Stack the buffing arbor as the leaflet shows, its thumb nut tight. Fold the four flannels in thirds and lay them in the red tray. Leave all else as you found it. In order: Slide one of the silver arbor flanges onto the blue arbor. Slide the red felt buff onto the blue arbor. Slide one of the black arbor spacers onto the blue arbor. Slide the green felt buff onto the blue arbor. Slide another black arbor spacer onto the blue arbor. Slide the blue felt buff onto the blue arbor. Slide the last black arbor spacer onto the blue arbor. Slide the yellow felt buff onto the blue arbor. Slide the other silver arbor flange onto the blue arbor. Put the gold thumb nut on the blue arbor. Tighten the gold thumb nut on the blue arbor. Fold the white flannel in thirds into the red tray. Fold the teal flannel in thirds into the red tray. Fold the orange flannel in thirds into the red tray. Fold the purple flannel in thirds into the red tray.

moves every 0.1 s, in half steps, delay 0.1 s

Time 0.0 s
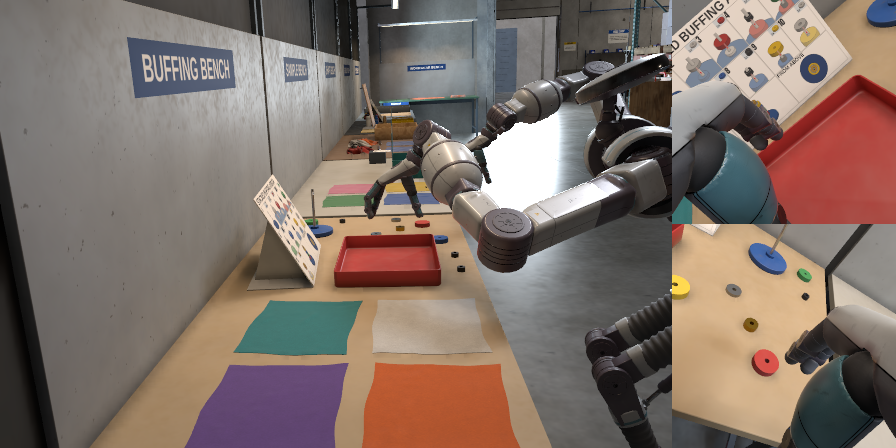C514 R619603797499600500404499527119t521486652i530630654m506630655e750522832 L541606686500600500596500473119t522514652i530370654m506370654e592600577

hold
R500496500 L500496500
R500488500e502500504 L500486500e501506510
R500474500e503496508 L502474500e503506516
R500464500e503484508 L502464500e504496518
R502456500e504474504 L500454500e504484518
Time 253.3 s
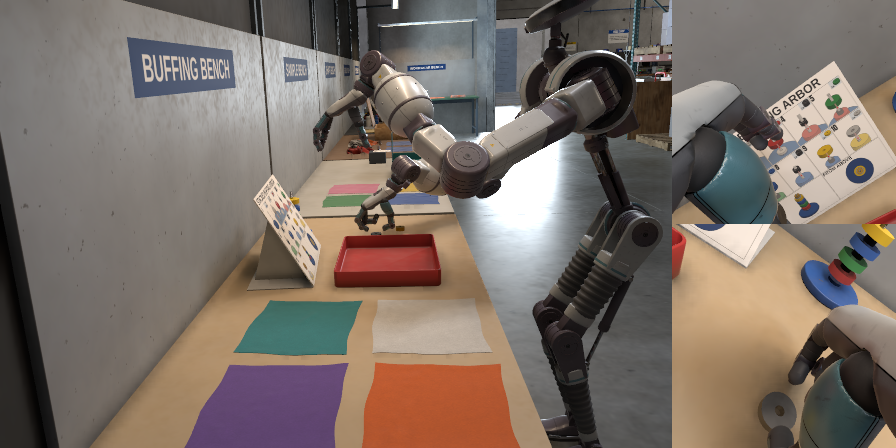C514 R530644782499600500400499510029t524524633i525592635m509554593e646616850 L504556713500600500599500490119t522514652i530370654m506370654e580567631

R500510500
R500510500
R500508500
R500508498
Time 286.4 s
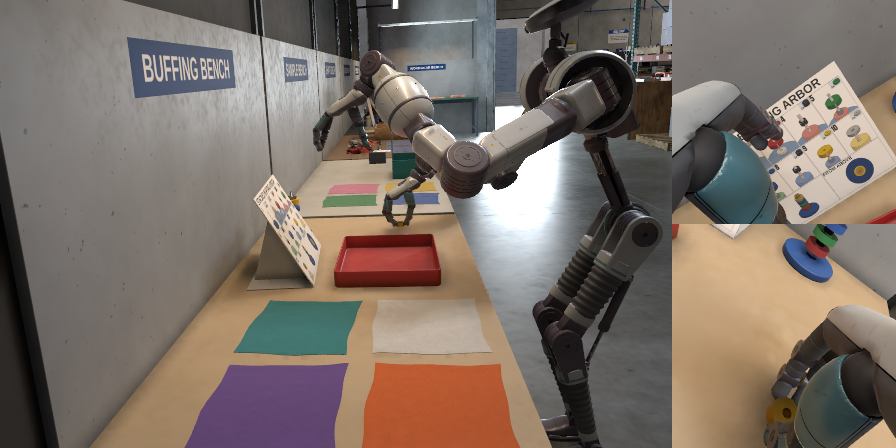C514 R554637796499600499400500510025t521534653i531578654m506580654e667611866 L504556713500600500599500490119t522514652i530370654m506370654e580567631

R494436499
R492418499
R488410499
R478408498502500500500e440474501
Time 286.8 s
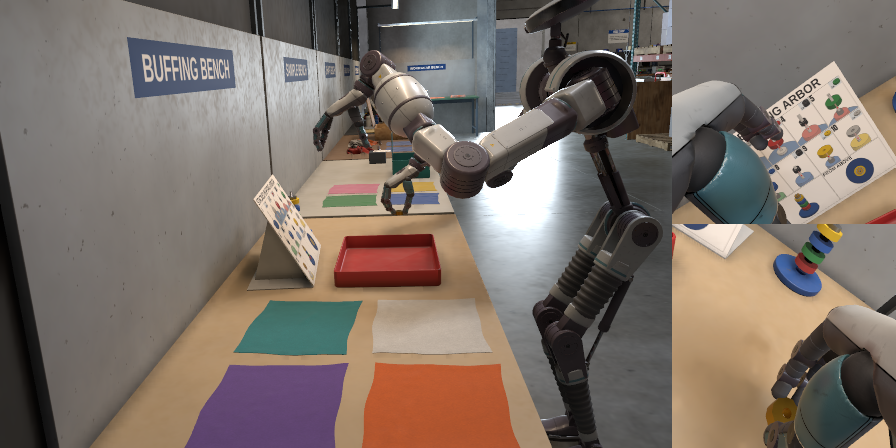C514 R553626796499600499400499510025t521534653i531578654m506580654e662609866 L504556713500600500599500490119t522514652i530370654m506370654e580567631

R466412499
R448422500
R432438498500500500500
R418456497500500502500
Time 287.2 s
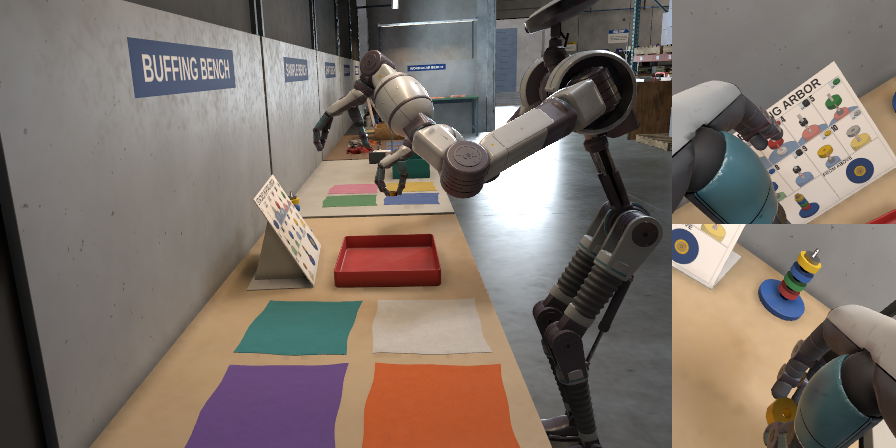C514 R547608795499600500400499510025t521534653i531578654m506580654e649604865 L505556713500600500600500490119t522514652i530370654m506370654e580567631

R410470498502500502500
R408480498502500502500
R406484498
R406486500502500504500
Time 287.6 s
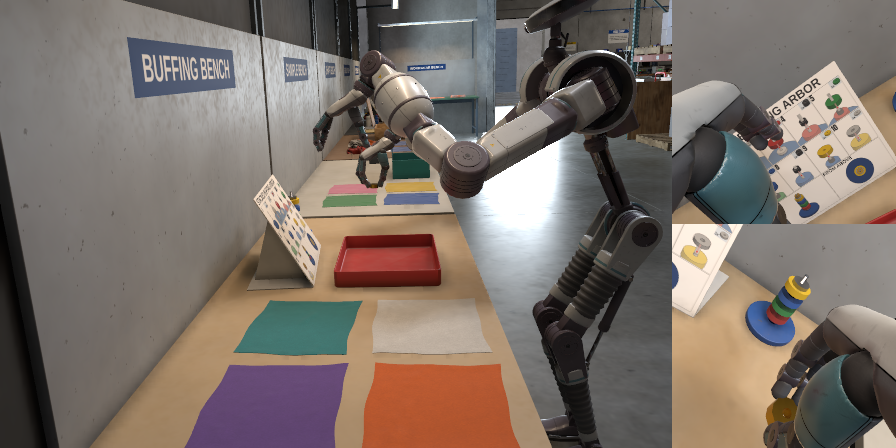C514 R526600795499600501400499510025t521534653i531578654m506580654e630600856 L504556713500600500600500490119t522514652i530370654m506370654e580567631

R406486498
R406486498e442474469
R406486498
R404484500502500504500
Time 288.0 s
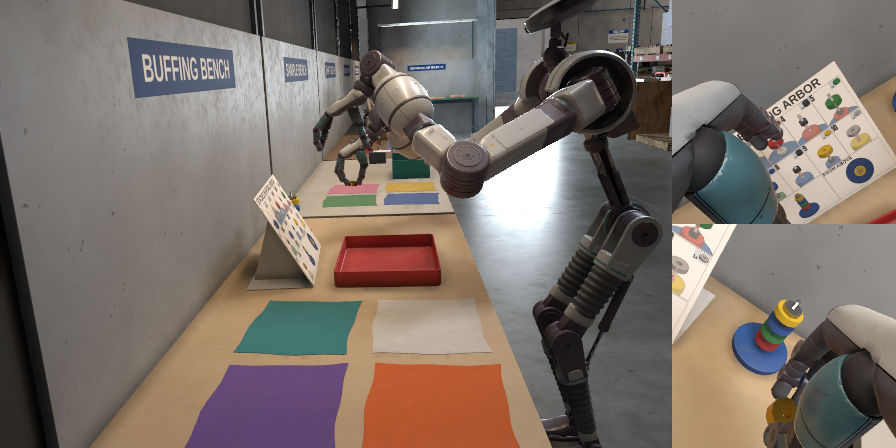C514 R509597795498600501400498510025t521534653i531578654m506580654e620596851 L504556713500600500600500490119t522514652i530370654m506370654e580567631

R406486498
R406490498
R406492498500500504500
R404494498t502515496i499492498
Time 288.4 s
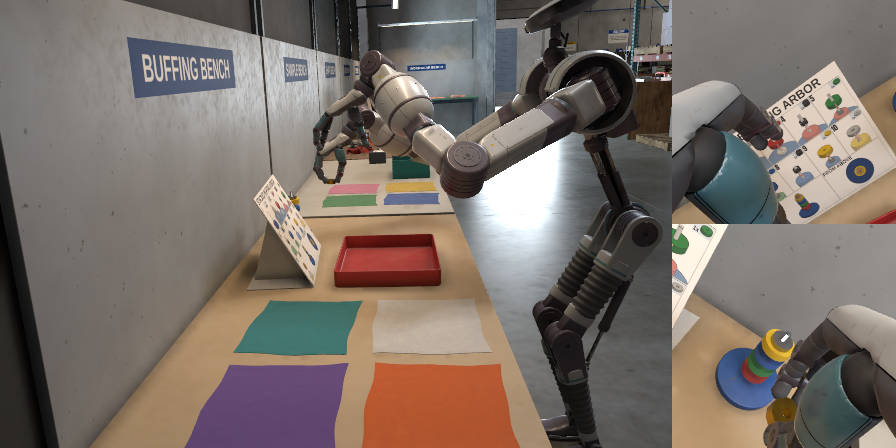C514 R487594794497600501400497509025t521534653i531578654m506580654e605588840 L504556713500600500600500490119t522514652i530370654m506370654e580567631

R404496498501500506500
R404500498
R406504498e452454454
R414512499
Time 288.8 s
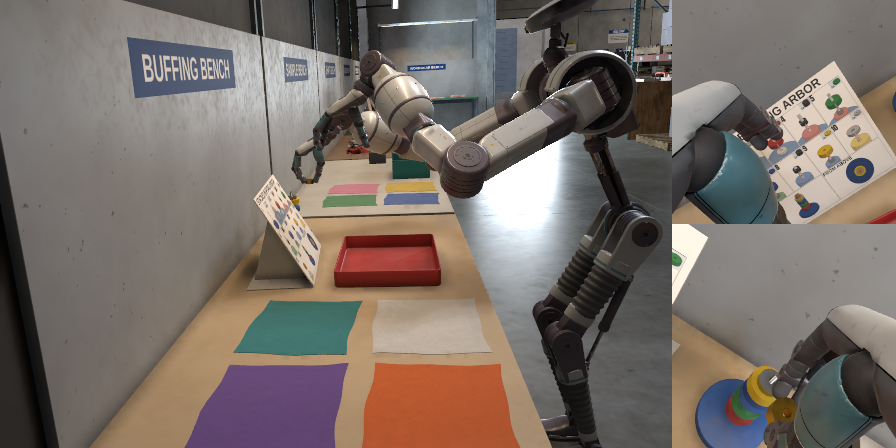C514 R467593794496600502401496509025t522535653i530579655m506580654e594579829 L504556713500600500600500490119t522514652i530370654m506370654e580567631

R428516500
R456522500
R478520500
R494518501
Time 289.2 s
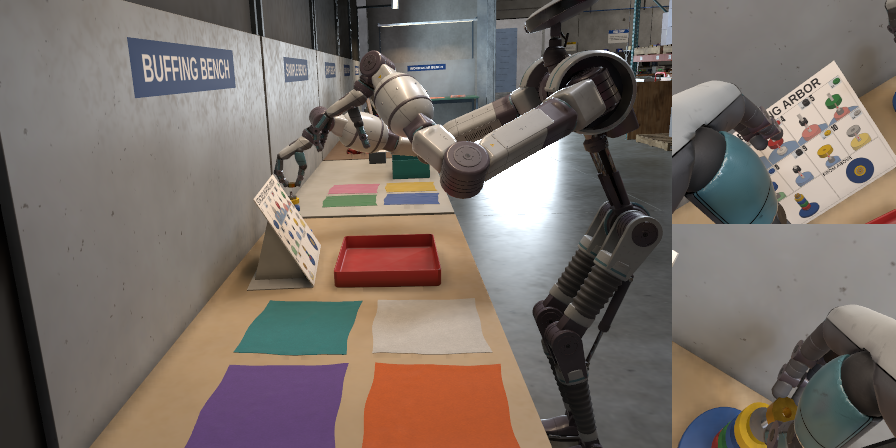C514 R454596794496600502401496509025t522535653i530579655m506580654e589574823 L504556713500600500600500490119t522514652i530370654m506370654e580567631

R500514502
R500508502
hold
hold
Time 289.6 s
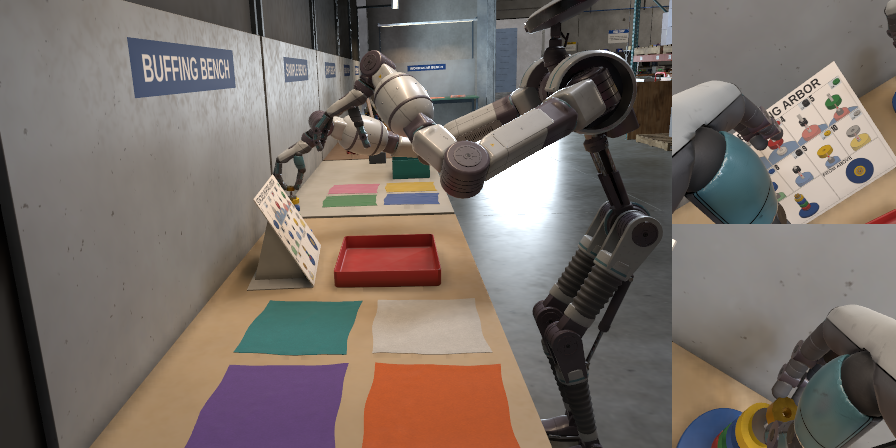C514 R454599794495600502401495509025t522535653i530579655m506580654e589575823 L504556713500600500599500490119t522514652i530370654m506370654e580567631

hold
hold
R502500500498500498500
R504500500496500498500
R502500500
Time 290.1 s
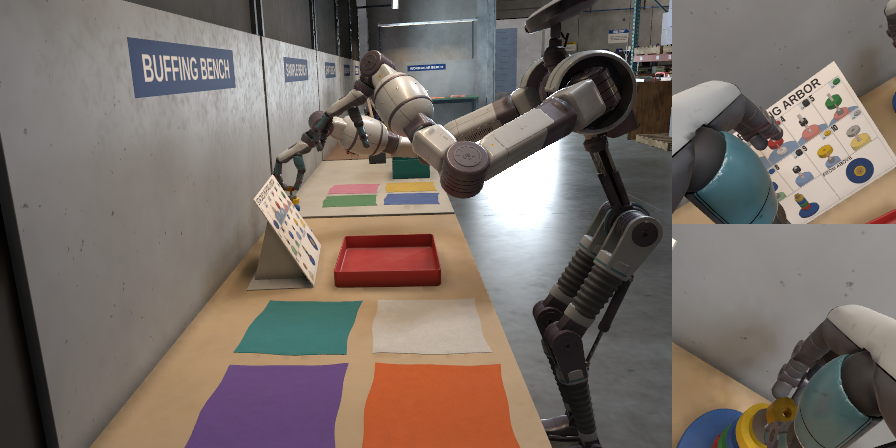C514 R454599794495600501401495509025t522535653i530579655m506580654e589575823 L504556713500600500599500490119t522514652i530370654m506370654e580567631

R500502500498500498500
R500502500
R500502500
R500502500
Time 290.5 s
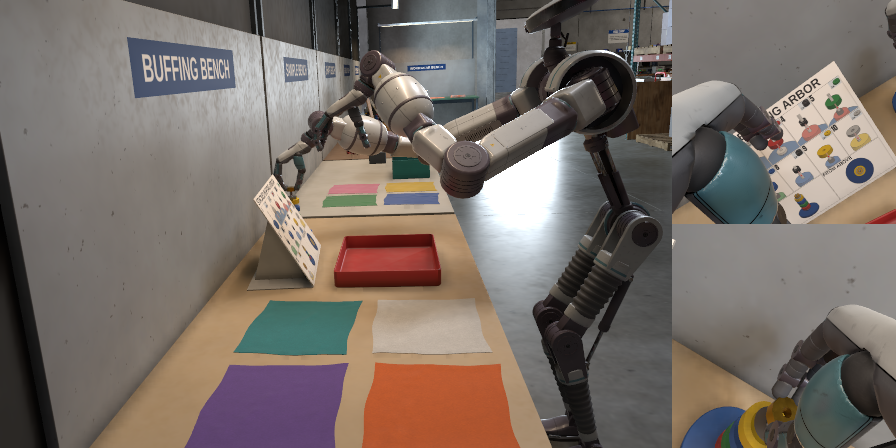C514 R454599794496600500401497509025t522535653i530579655m506580654e589574822 L504556713500600500599500490119t522514652i530370654m506370654e580567631

R500502500
R500502500
R500504500
R500504500
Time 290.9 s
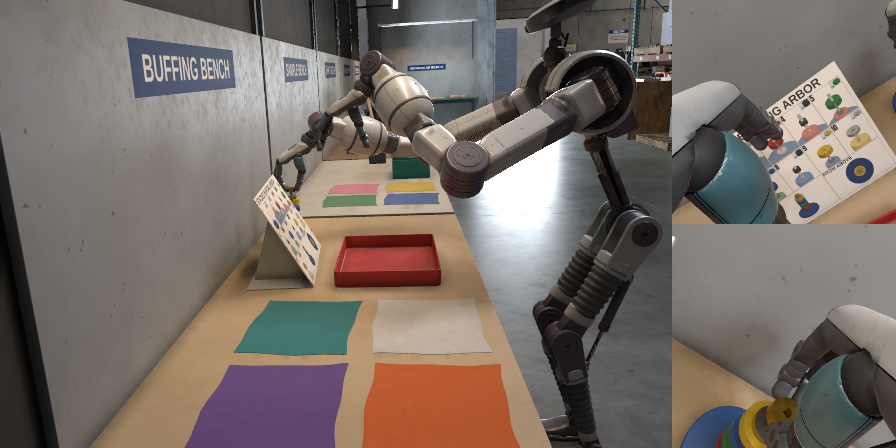C514 R454600794496600500401497509025t522535653i530579655m506580654e589575822 L504556713500600500599500490119t522514652i530370654m506370654e580567631

hold
R502502500
R502504500
hold
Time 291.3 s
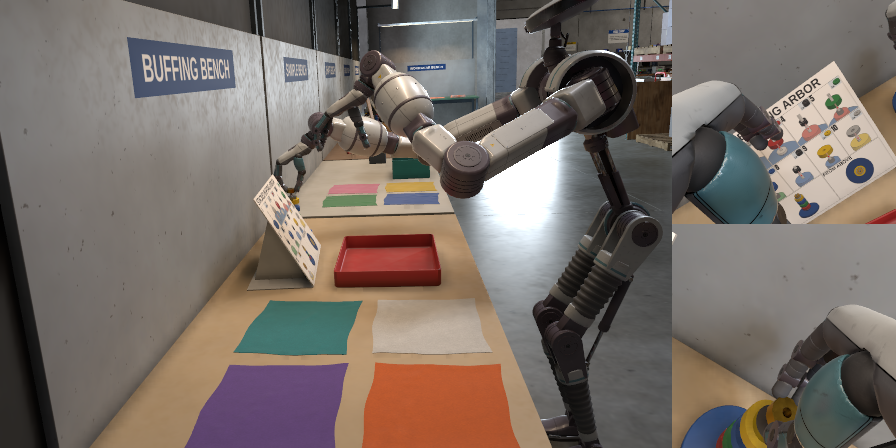C514 R454601794496600500401496509025t522535653i530579655m506580654e590575822 L504556713500600500599500490119t522514652i530370654m506370654e580567631

R500504500
hold
hold
hold
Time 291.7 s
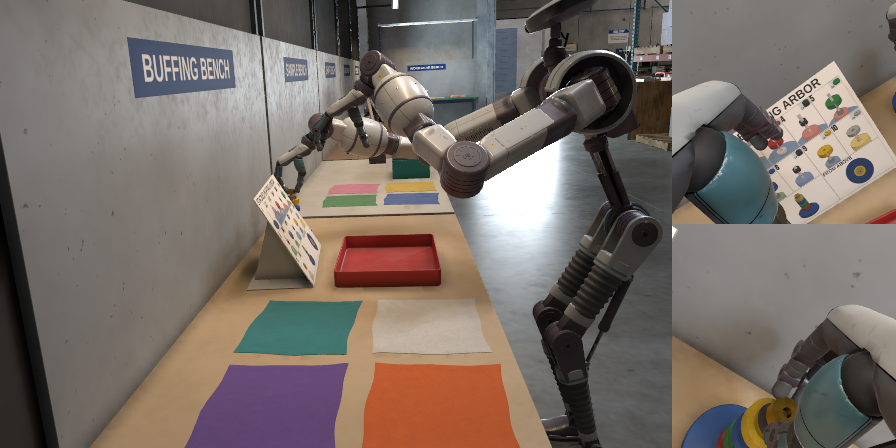C514 R454601794496600500401496509025t522535653i530579655m506580654e590575822 L504556713500600500599500490119t522514652i530370654m506370654e580567631

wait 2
R498500500
R498502500
hold
R500502500
R500502500
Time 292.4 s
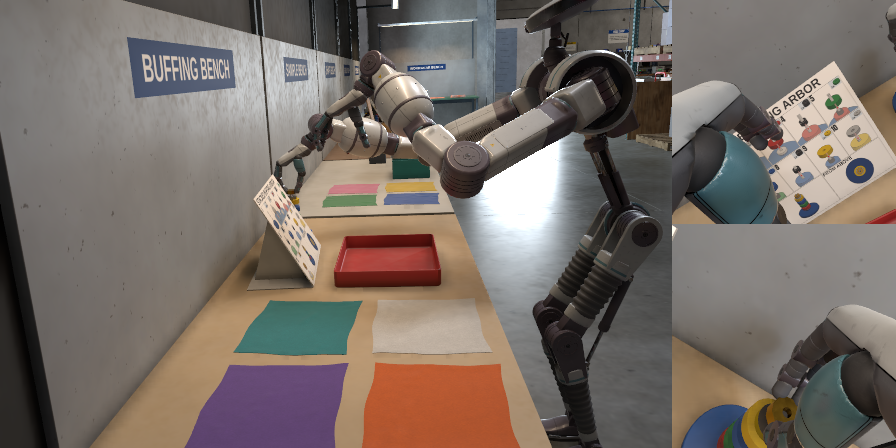C514 R454602794497600500401497509025t522535653i530579655m506580654e589575822 L504556713500600500599500490119t522514652i530370654m506370654e580567631

hold
R500502500
R500502500
hold
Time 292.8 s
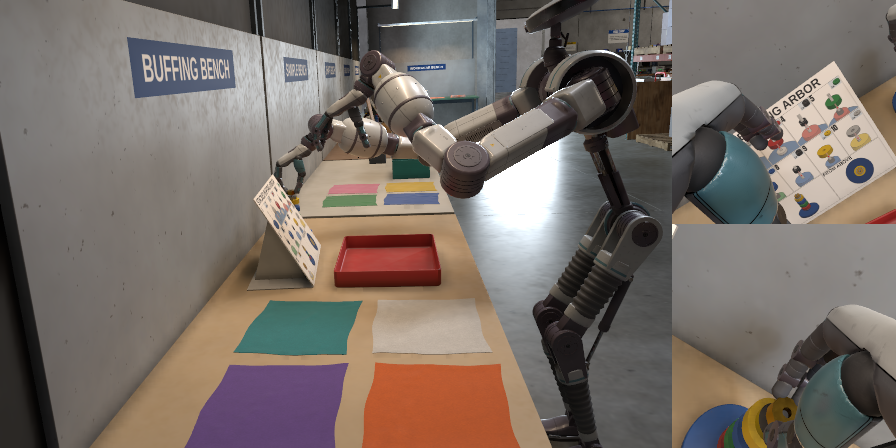C514 R454602794496600500401496509025t522535653i530579655m506580654e589576822 L504556713500600500599500490119t522514652i530370654m506370654e580567631

R500502500
R500502500
R500502500
R500502500
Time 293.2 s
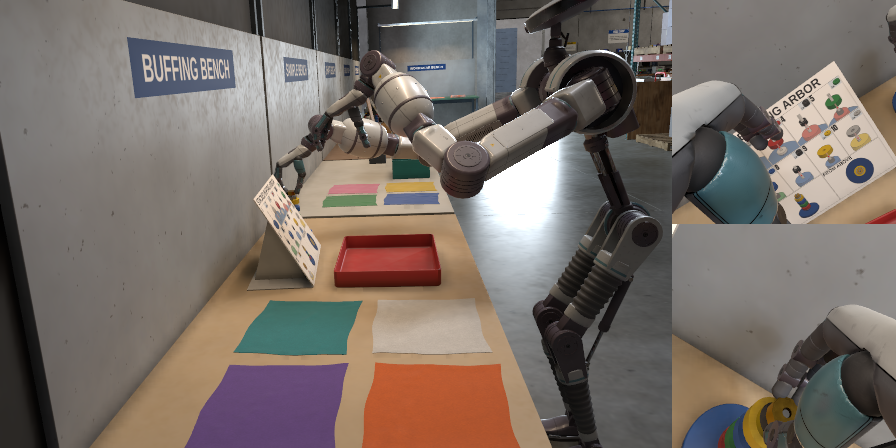C514 R454603794496600500401497509025t522535653i530579655m506580654e590576822 L504556713500600500599500490119t522514652i530370654m506370654e580567631

R500498500
Rt500514496i499490497
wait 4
R500500500t501509498i500494499m500497499
Rt500502500i500499500m500499500
Rt500499500i500501500m500501500
R500500500
Ri500501500m500501500
Rt500499500m500501500
Rt500496500i500504500m500504500
Rt500492500i500509500m500507500
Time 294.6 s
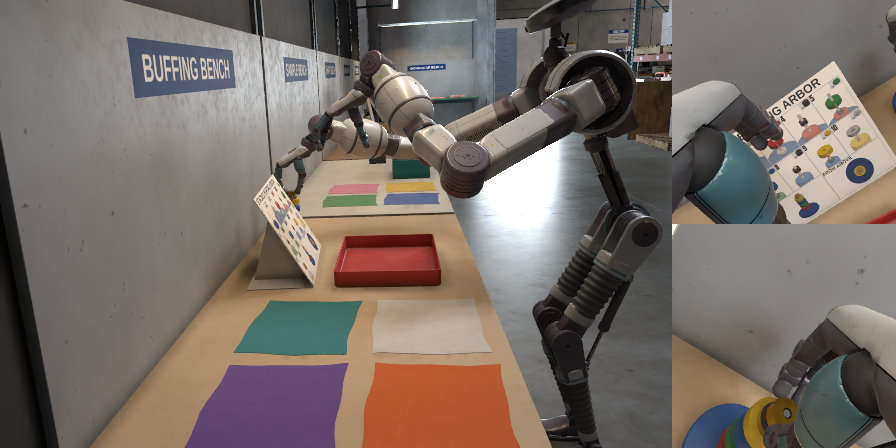C514 R454603794496600500401497509029t521533653i530581655m505582655e590576822 L504556713500600500599500490119t522514652i530370654m506370654e580567631

Rt500492500i500509500m500508500
Rt500496500
Ri500502499
hold
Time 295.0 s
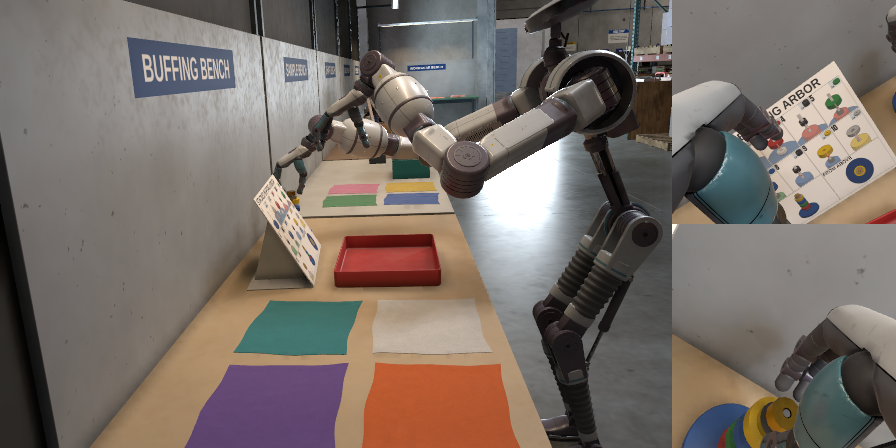C514 R454603794496600500401496509046t521525653i530591655m505591655e590576822 L504556713500600500599500490119t522514652i530370654m506370654e580567631

hold
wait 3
R500494500t500498500i500502500m501502500
R500488500t500494500i500506500m501506500
R500480502500500498500t500491500i500509500m500509500
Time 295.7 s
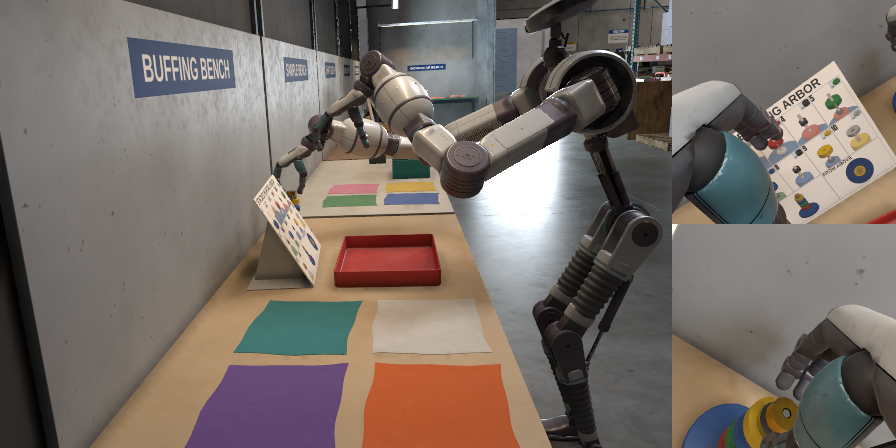C514 R454602794496600500401496509050t521523653i530593654m506593655e589575822 L504556713500600500599500490119t522514652i530370654m506370654e580567631

R500478504500500496500t500490500i500510500m500510500
R500474504
R502474504500500496500
R501478506
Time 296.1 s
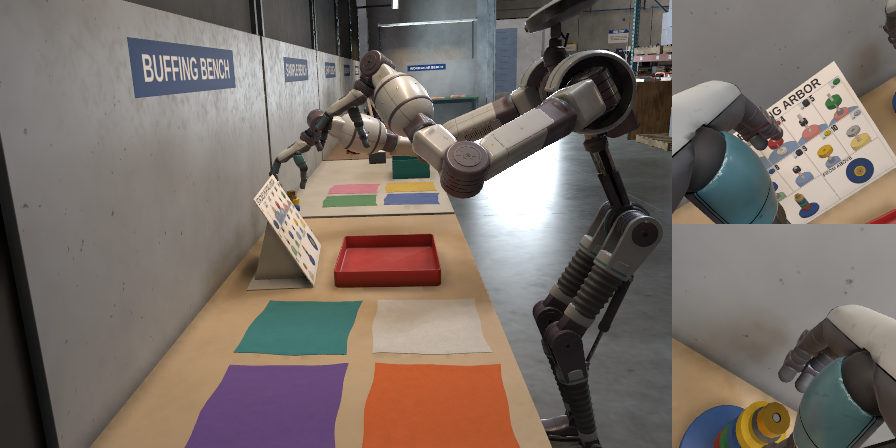C514 R454598794498600500400498509069t521514653i530603654m506603655e588573822 L504556713500600500599500490119t522514652i530370654m506370654e580567631

R500484504
hold
hold
R500500500
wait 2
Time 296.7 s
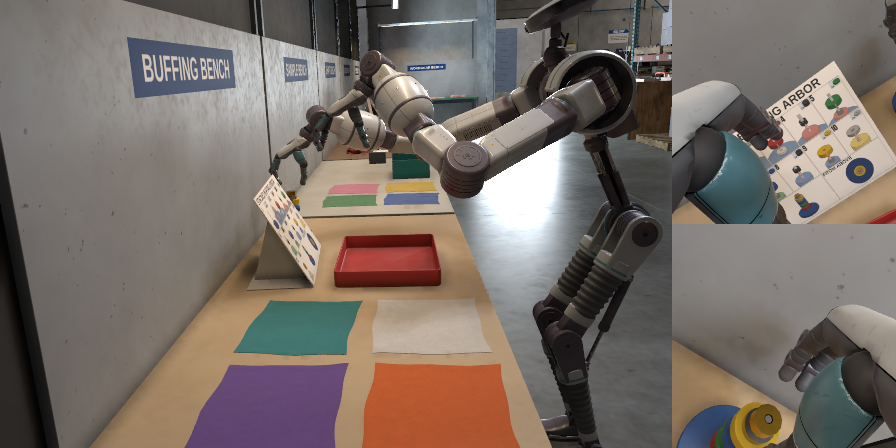C514 R454595795499600500400499509070t521513653i530603654m506603655e587571822 L504556713500600500599500490119t522514652i530370654m506370654e580567631

Rt500497500i499504501m500494498
Rt500489501i496513501m500478487
Rt501481500i494519500m501461467
Rt501479499i494517499m502461453
Rt501484498i496512498m503476455
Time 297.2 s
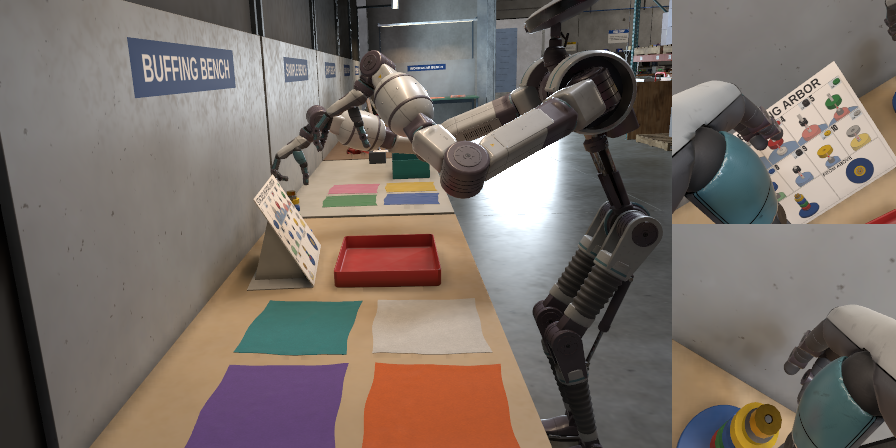C514 R454595795499600500400499509078t522494654i524623655m507563621e587571822 L504556713500600500599500490119t522514652i530370654m506370654e580567631

Rt500492498i498507498
Ri499503499
Rm500500497
Rt500503501i500498501
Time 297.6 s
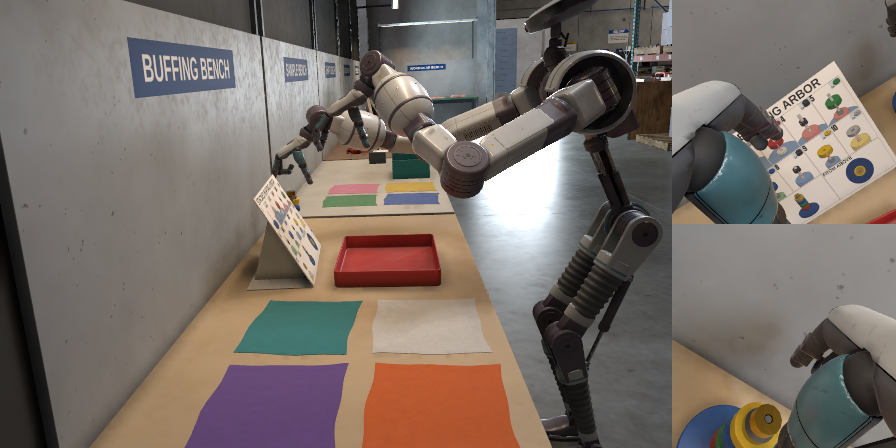C514 R454595795499600500400499509085t521487652i522629653m508554594e587571822 L504556713500600500599500490119t522514652i530370654m506370654e580567631

R500502500t500505501i500495501
R500504500t500506501
R500508500t500506501i500497501
R500510500t500505500i500495500
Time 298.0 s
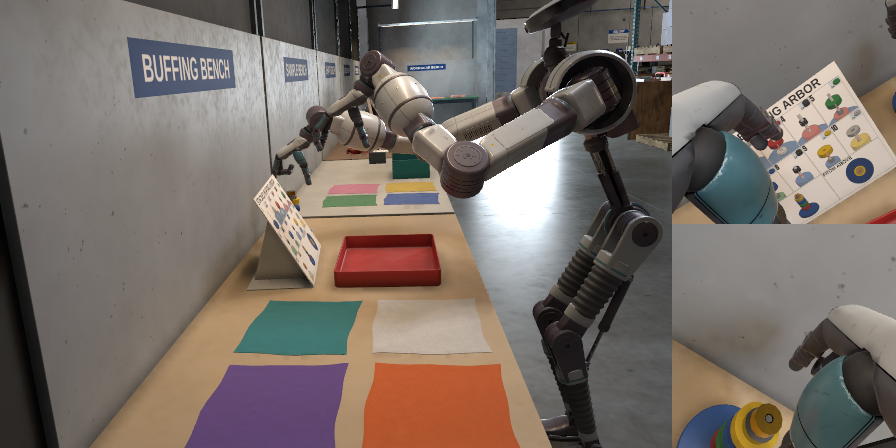C514 R454596795499600500400499509076t522493653i522624654m508554593e588571822 L504556713500600500599500490119t522514652i530370654m506370654e580567631

R500512500t500505500i500493500
R500512500t500504500
R500512500t499505500i499495500
R500512500m500500499
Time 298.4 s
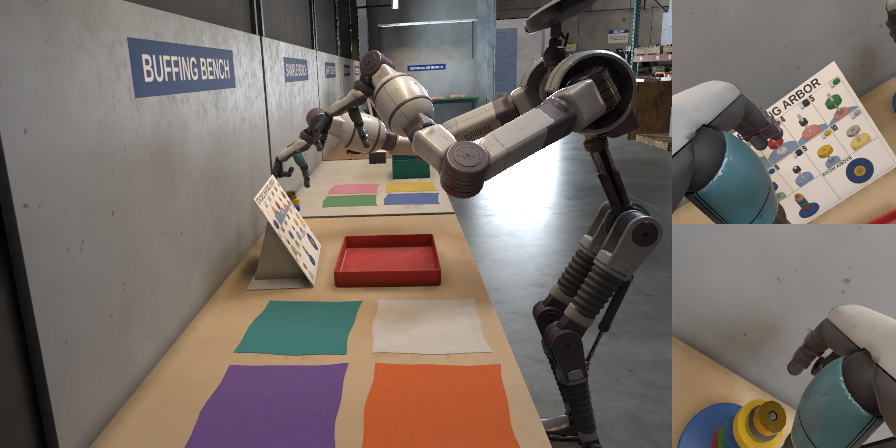C514 R454598795500600500400500509066t521499653i522617654m508554593e588573822 L504556713500600500599500490119t522514652i530370654m506370654e580567631

R500512500t500508501i500491501m500500497
R500512500t500502500i500497500m500500499
R500510500t500504500i500496500m500500501
R500510500t500503500i500497500
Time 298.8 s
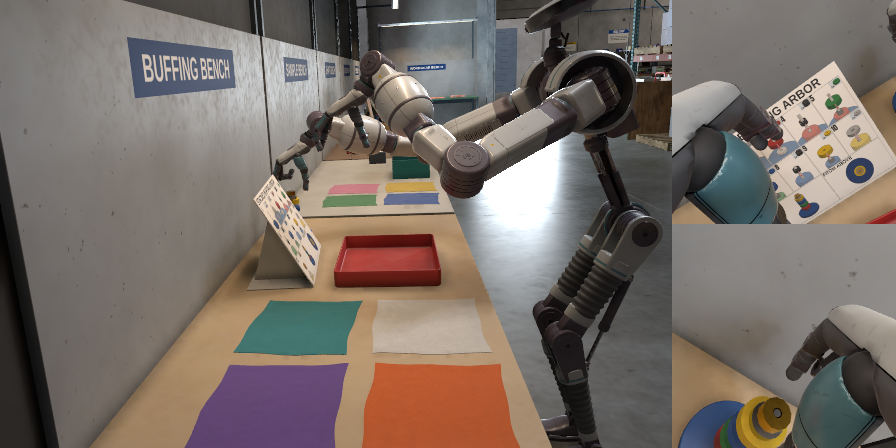C514 R454601795500600500400500509058t521504654i521610655m508554592e588574822 L504556713500600500599500490119t522514652i530370654m506370654e580567631

R500508500t500507500i500496500
R500508500t500504500i500494500
R500506500t500506500i500496500
R500506500t500508500i500495500
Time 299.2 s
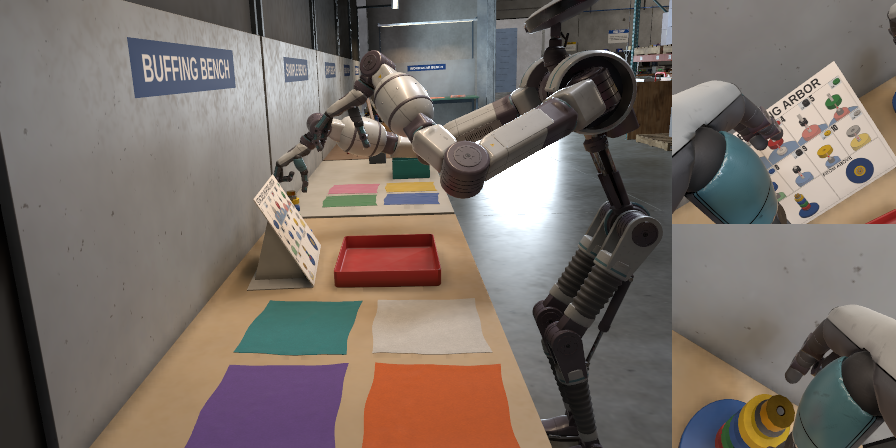C514 R454602795499600500400499509050t521510654i521605655m508554593e589574821 L504556713500600500599500490119t522514652i530370654m506370654e580567631

R500506500t500510500i500496500
Rt500509500i500495500
Rt500503500i500495500
Rt500502500i500495500
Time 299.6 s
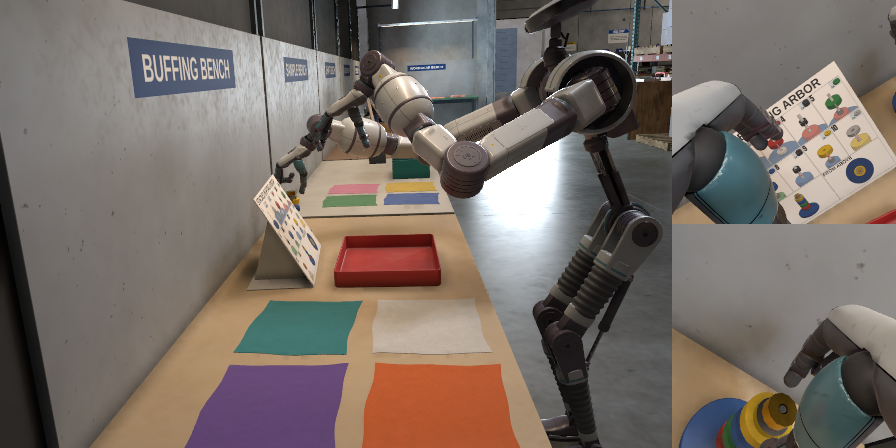C514 R454603795500600500400500509036t521520654i522599655m508554593e589575821 L504556713500600500599500490119t522514652i530370654m506370654e580567631

Rt500503500i500495500
Rt500500499i500498500
Rt501505499i501494499m500500498
Rt500501500i500498500m500500499
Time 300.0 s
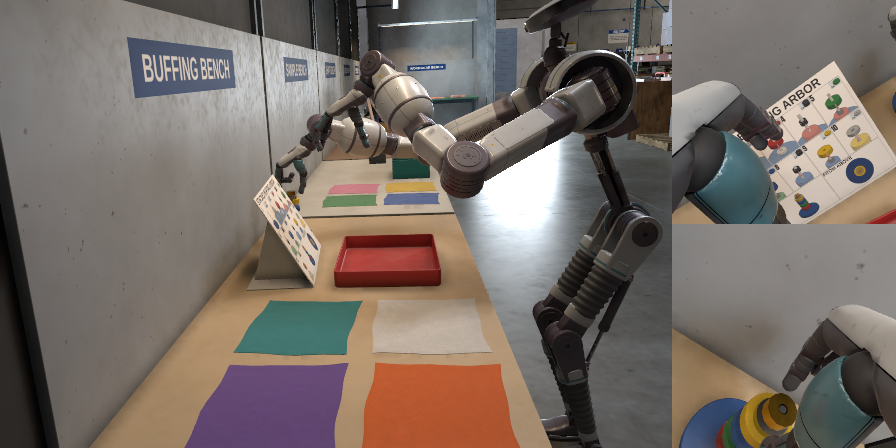C514 R454603795499600500400499509031t521522653i522594655m508554593e589575821 L504556713500600500599500490119t522514652i530370654m506370654e580567631

Rt500502500i500497500
Rt500507499i500493499m500500498
Rt500500501i499500500m500500501
Rt500498500i500502500
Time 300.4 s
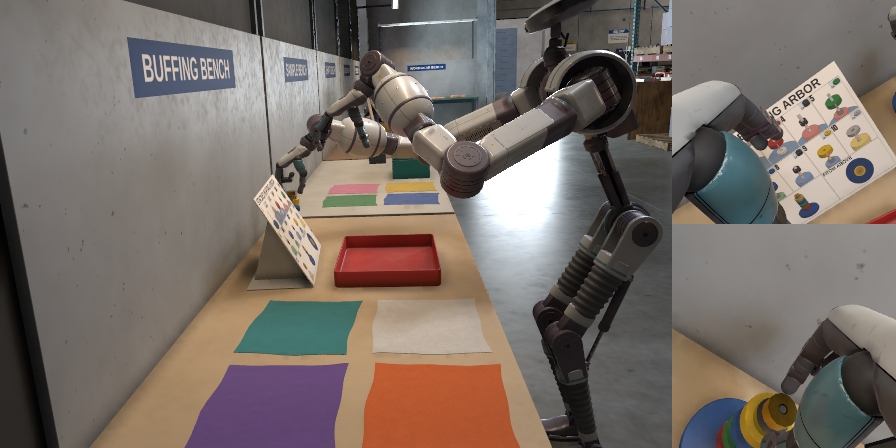C514 R454603795499600500400499509024t521527653i522588654m509554591e589575821 L504556713500600500599500490119t522514652i530370654m506370654e580567631

hold
hold
Rt500502500i500499500
Rt500505500i500496500
hold
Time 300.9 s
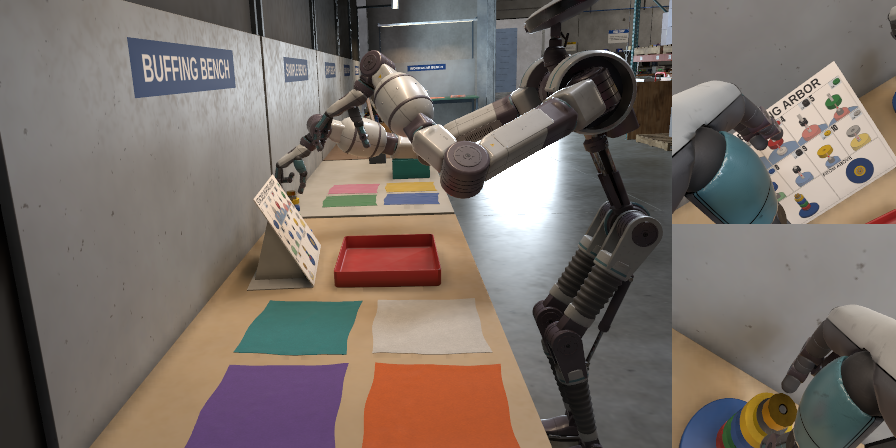C514 R454603795499600500400499509028t521525653i522591654m508554593e589575821 L504556713500600500599500490119t522514652i530370654m506370654e580567631

Rt500504500i500496500
Rt500503500i500496500
Rt500503500i500496500
Rt500503500i501496500
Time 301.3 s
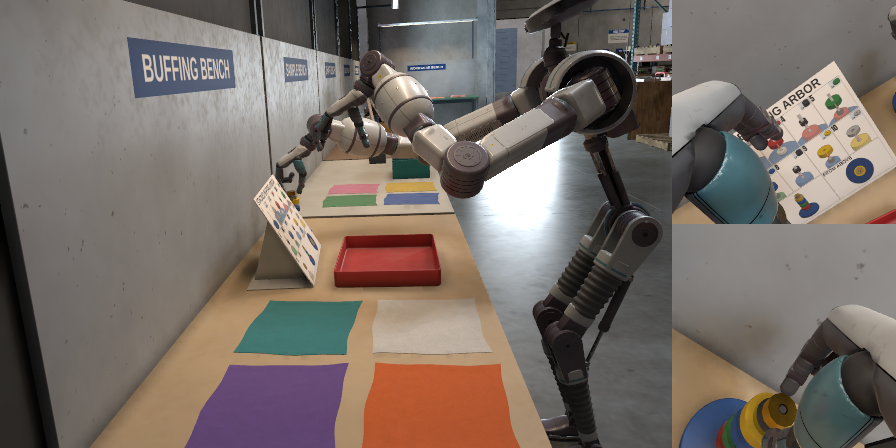C514 R454603795499600500400499509020t521530653i522586655m509554593e589575821 L504556713500600500599500490119t522514652i530370654m506370654e580567631

Rt500503500i500499500
Rt500504500i500501500
Rt500504500
Rt500499500
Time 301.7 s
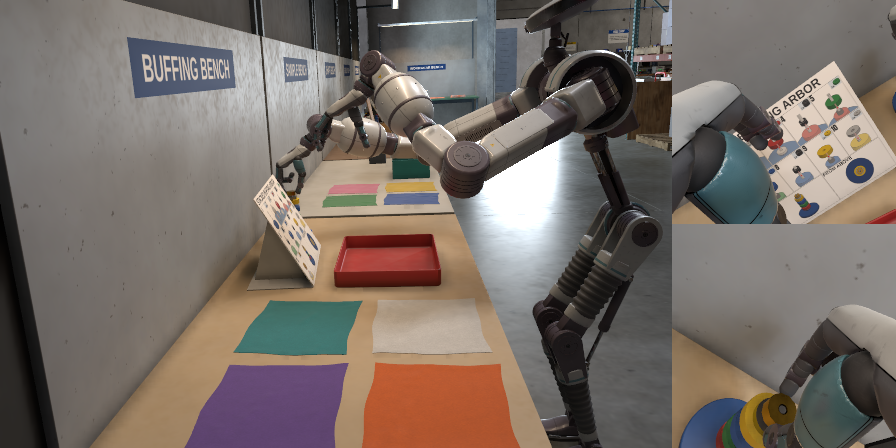C514 R454603795499600500400499509017t521533653i523586655m509554593e589575821 L504556713500600500599500490119t522514652i530370654m506370654e580567631

Rt500502499i500496499m500500499
Rt501506499i501492499m500499496
hold
Rm500500496
Rt500506499m500500496
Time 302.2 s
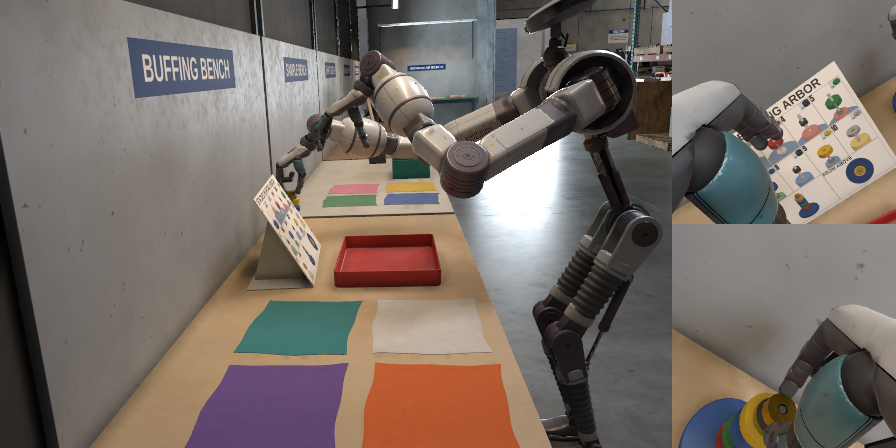C514 R454603795499600500400499509015t522534653i523584655m509554589e589575821 L504556713500600500599500490119t522514652i530370654m506370654e580567631

Rm500500496
Ri500493499m500500496
hold
Ri501493499m500500496
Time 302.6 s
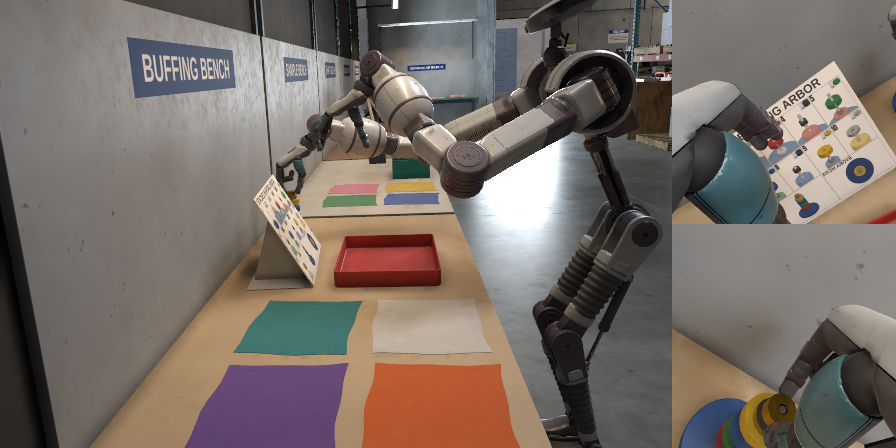C514 R454603795499600500400499509015t521534653i523584655m509554584e589575821 L504556713500600500599500490119t522514652i530370654m506370654e580567631

hold
Rm500501497
hold
hold
Rm500501498
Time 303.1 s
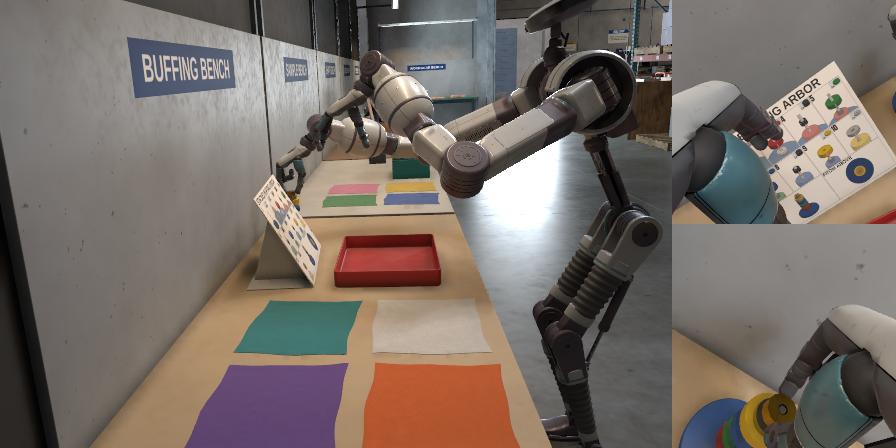C514 R454603795499600500400499509016t521534653i523584655m509556579e589575821 L504556713500600500599500490119t522514652i530370654m506370654e580567631

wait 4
Rt500503499i500497499m500500502
Rt500496500i500504500m500500503
Rt498495500i503505500m500500503
Rt491498500i509502500m500500503
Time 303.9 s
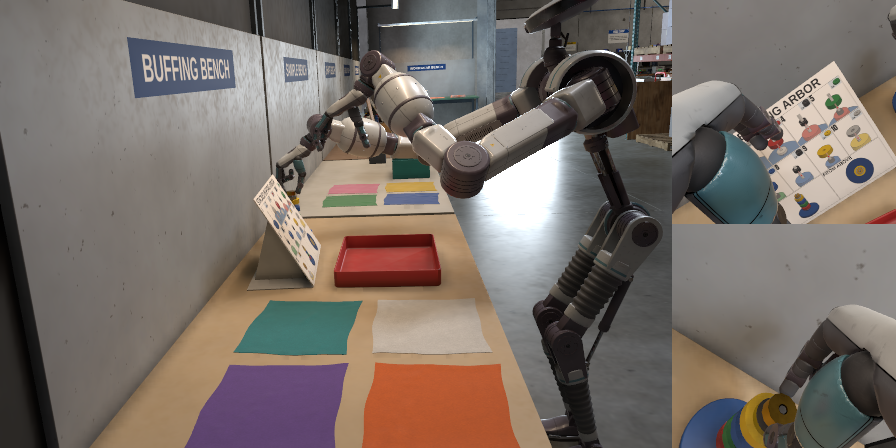C514 R454603795499600500400499509020t521531653i523587655m509556581e589575821 L504556713500600500599500490119t522514652i530370654m506370654e580567631

Rt484504500i516496500m500500503
Rt481509500i517491500
Rt487511500i512490500m500500502
Rt496510500i503491500
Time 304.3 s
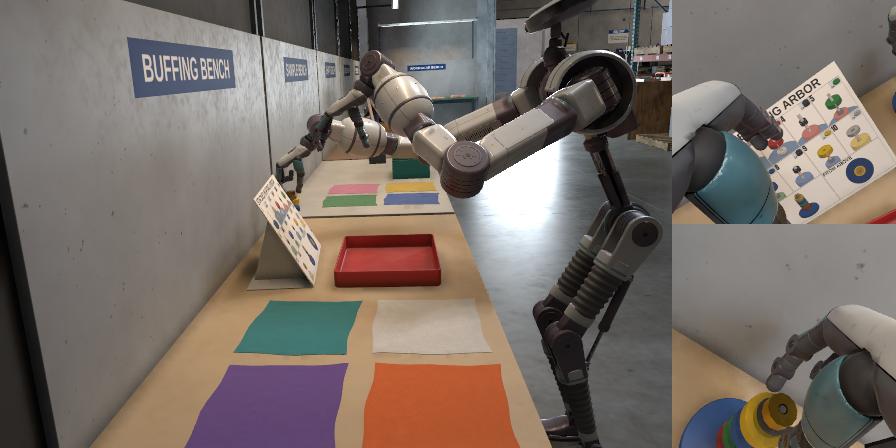C514 R454603795499600500400499509013t502536654i541582655m509556584e589575821 L504556713500600500599500490119t522514652i530370654m506370654e580567631

Rt505510500i497491499
Rt507510500i494491498m500500501
Rt507505500i495495499
Rt507503500m500499501
